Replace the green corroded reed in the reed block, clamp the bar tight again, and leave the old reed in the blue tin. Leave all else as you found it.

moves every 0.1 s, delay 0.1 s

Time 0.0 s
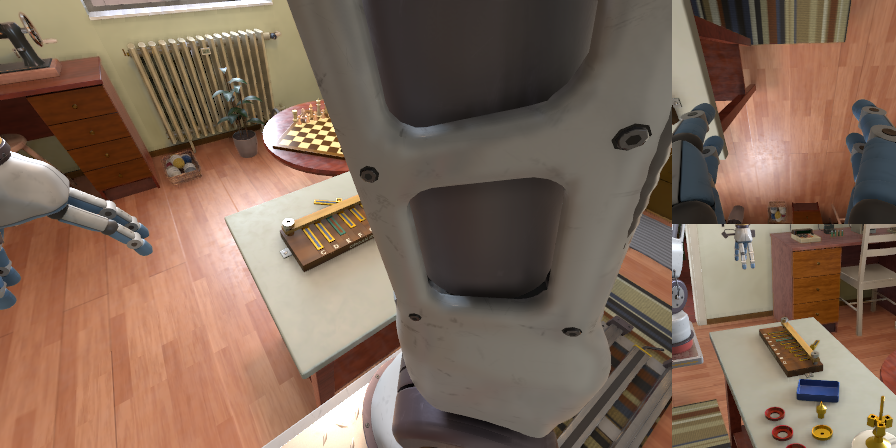C545 R417575309499600501416500446126t518426647i518574647m482574647r482426647e500475283

hold
B500496497
B500486489
B500472477
B500458466
B502447458
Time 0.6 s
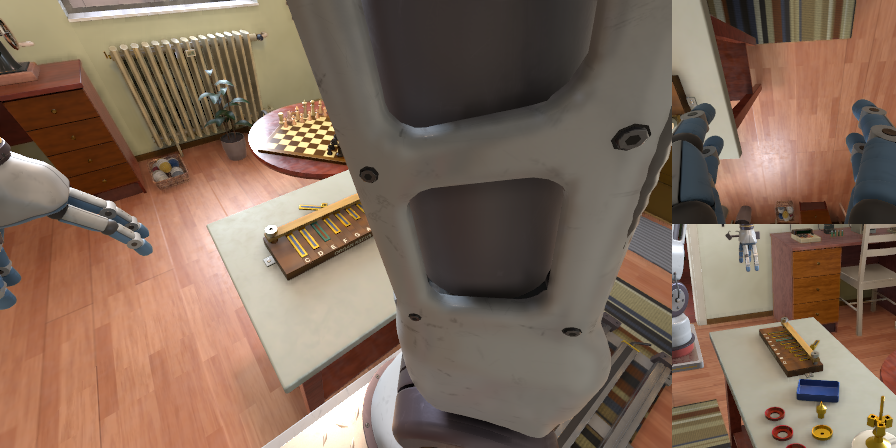C545 R417575309500600501416500447126t518426647i518574647m482574647r482426647e498475281

B504439452
B505436449
B507437449
B510442453
B511449459
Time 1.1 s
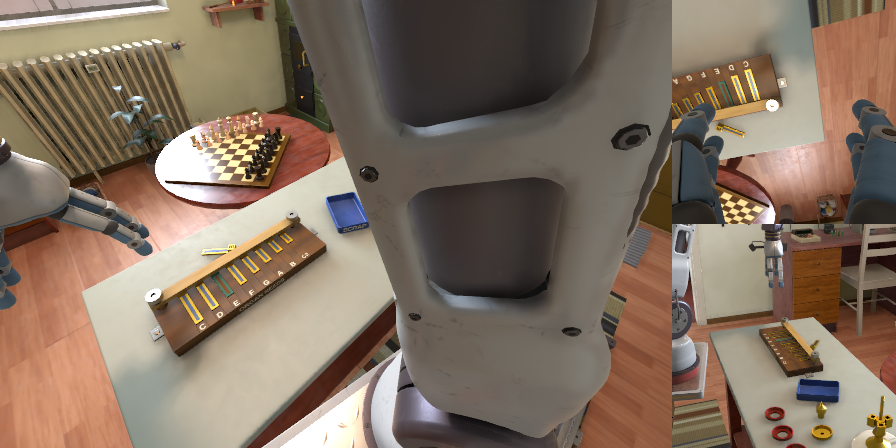C545 R417575309499600501416500446126t518426647i518574647m482574647r482426647e497475279

B509460467
B507473477
B504488489
hold
hold
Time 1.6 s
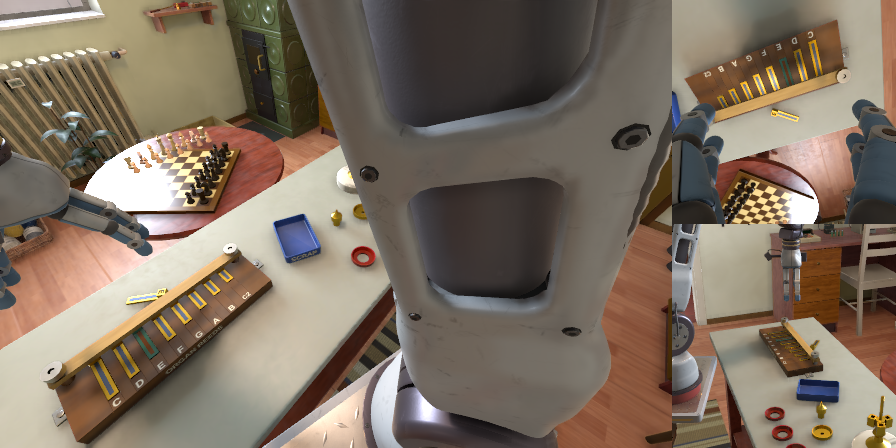C545 R417575309499600501416500446126t518426647i518574647m482574647r482426647e500475283

hold
hold
hold
R507503510500513500500t500503500i500497500m500497500r500503500
R515505520500527500500t500506500i500494500m500494500r500506500
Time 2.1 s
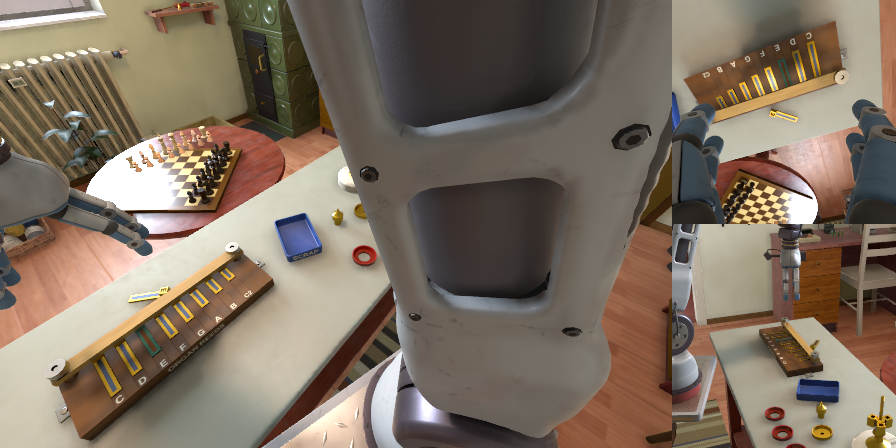C545 R417575309499600501415500447126t518426647i518574647m482574647r482426647e500475283

R523508529500540500500t500509500i500491500m500491500r500509500
R526509532500547500500t500510500i500490500m500490500r500510500
R529510534500551499500t500509500i500490500m500490500r500510500
R529510533500551499500t500507500i500490500m500490500r500510500
R528510531500551499500t500506500i500489500m500489500r500511500
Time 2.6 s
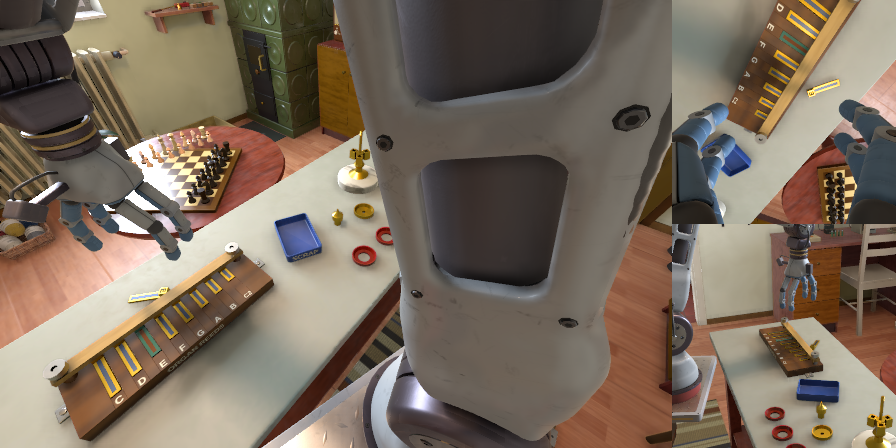C545 R431580326500600500405500531101t518441647i518558647m482558647r482442647e505474287

R528510529501551499500t500505500i500489500m500489500r500511500
R526510529501551499500t500506500i500489500m500489500r500511500
R526510528500551500500t500507500i500489500m500489500r500511500
R523512527500551500500t500508500i500489500m500489500r500511500
R522516524501551499500t500508500i500489500m500489500r500511500
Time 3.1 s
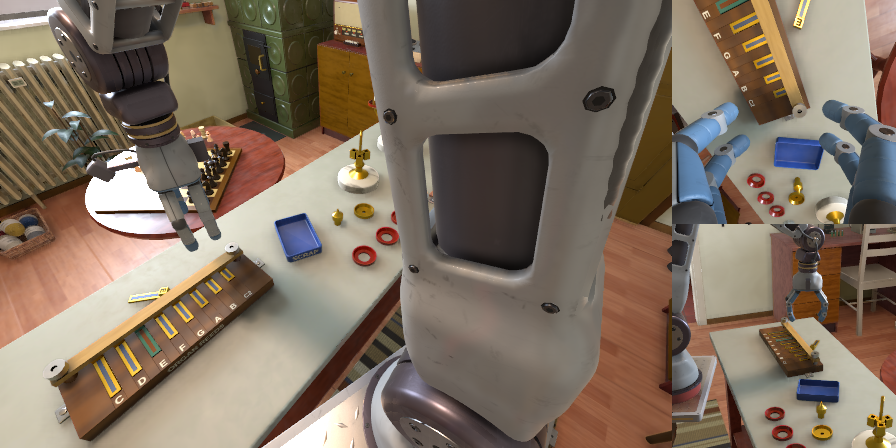C545 R445585341500600499466500594074t518451647i518542647m482542647r482458647e508474292

R517528519501547499500t500509500i500488500m500488500r500512500
R512537513501541500500t500509500i500489500m500489500r500511500
R506537506500530500500t500509500i500495500m500495500r500505500
R502528501500518500500t500509500i500495500m500495500r500505500
R500516499501508500500t500510500
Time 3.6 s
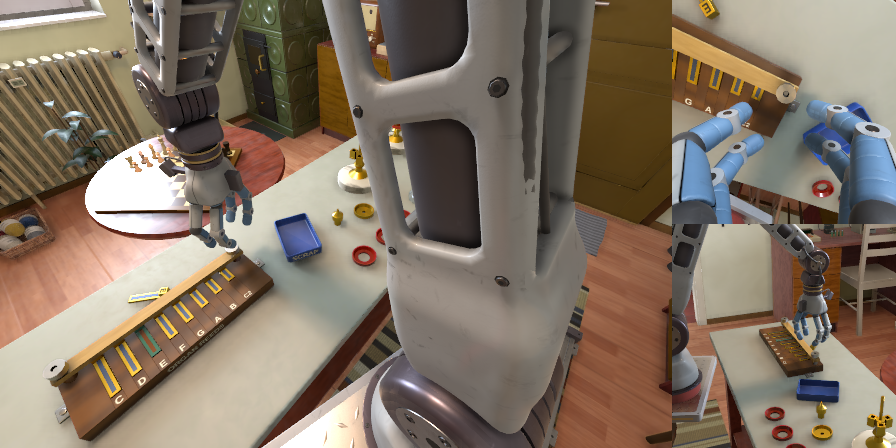C545 R450601347500600499529501596048t518465647i518529647m482529647r482471647e503477299

Rt500506500
Rt500502499r500501499
Rt500503500
Rt500502500
hold
hold
R499500500
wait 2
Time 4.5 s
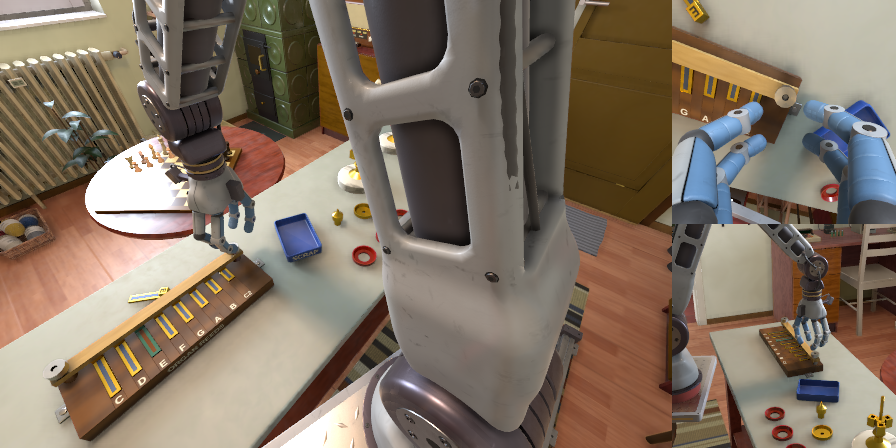C545 R450603347500600500531500595038t518473647i518527647m482527647r482473646e503477300

hold
R500509500t500502499i500497499m500497499r500501500
R501519501t500505499i500492498m500492498r500506499
R501523501t500502500i500499500m500499500r500500501
R500520501r500500501
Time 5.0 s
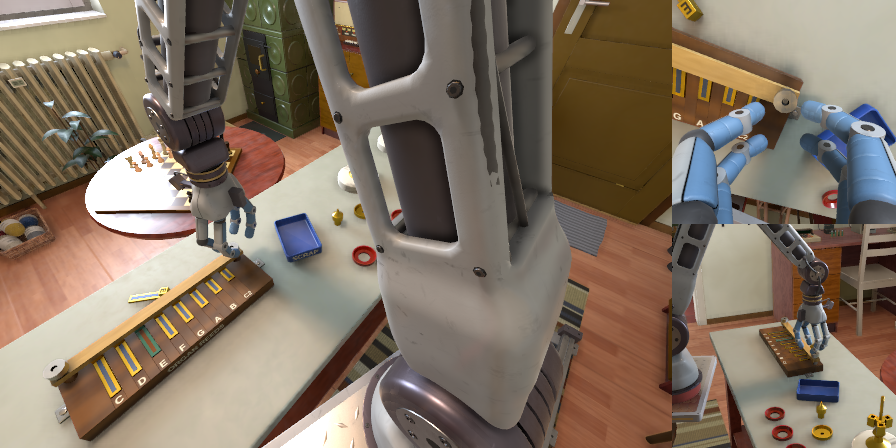C545 R450608347500600500530500595031t518476646i518523646m482523646r482476646e501478301

R500516500
R500511500t500501500i500498500m500498500r500502500
R500506500t500505500i500494500m500494500r500506500
R500504500t500508500i500491500m500491500r500509500
Rt500505500i500495500m500495500r500506500
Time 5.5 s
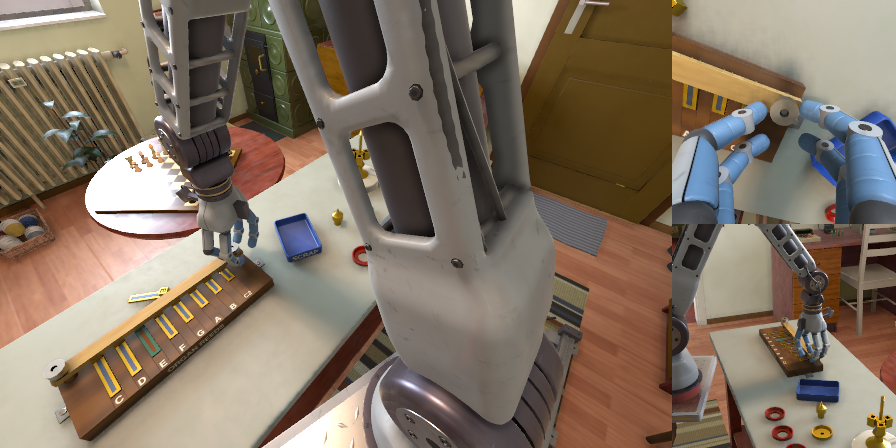C545 R450614347500600500530500595025t518480647i518521647m482520647r482479647e497481305

Rt500505500i500500499m500495500r500506500
Rt500507498i500489497m500491497r500509497
Rt500520491i500470486m500473487r500527487
R500500501499499500500t500530484i500456474m500462475r500538475
R500500501499492500500t500529484m500470480r500530480
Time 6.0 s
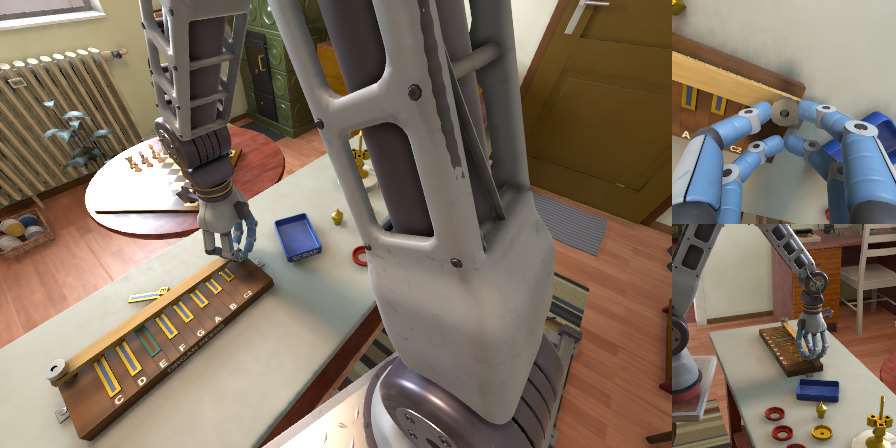C545 R450614347500600500530500595020t518483646i518519646m482505642r482494642e497481305

R501500503500482500500t500528486i500459477m500474484r500526484
R501500505500465500500t500526487i500461479m500476486r500524486
R500500508500451500500i500463480m500478487r500523487
R498500509500443500500t500525488i500464481m500479487r500522487
R497500509500441501500t500524489i500465482m500480488r500521488
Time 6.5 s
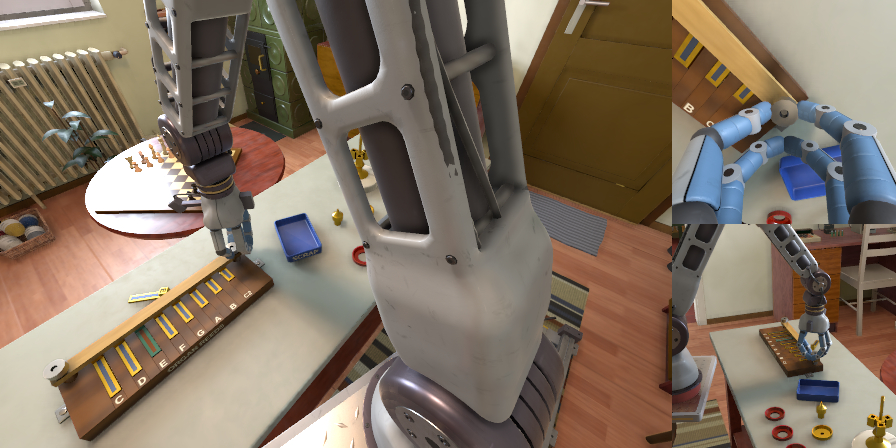C545 R450614350500600500476500597019t519483646i518518646m482505642r482495642e497482306

R495500508500441501500t500523489i500466483m500480489r500520489
R493500507500441501500t500518492i500474488m500485492r500515492
R492500505500441500500t500506498i500491497m500495498r500505498
R491500504500441500500t499500500i500500501m500499500r500501500
R491500502500445500500t499500500i500501500m500500499r500500499
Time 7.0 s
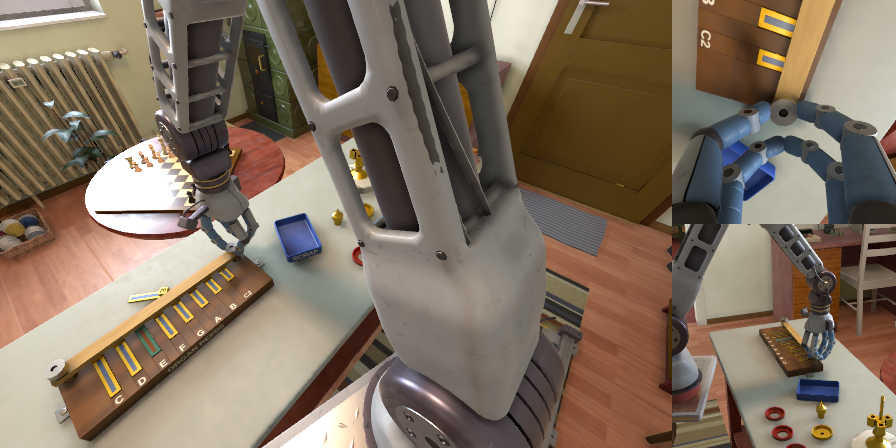C545 R447614353500600500401500517021t519481647i518519647m482506643r482494643e494483308

R493500500500453501500t500500499m500500499r500500499
R496500500500471501500t500500499i500501499m500500499r500500499
R498500500t500498500i500503500m500502500r500498500
Rt500494500i500507500m500510502r500490502
Rt500492500i500507500m500515503r500486503
